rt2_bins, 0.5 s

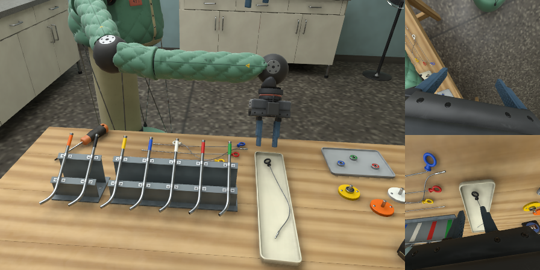R 1065 -380 73, 27 -42 -86, 78 62 -6, 36. L 814 -65 384, 0 0 -100, 0 100 0, 110. Camera 1365 -1077 568, -51 67 -54, 79 62 2

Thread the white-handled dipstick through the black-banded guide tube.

0 108 122 132 130 157 235 172 128 128 128 128 128 128 0
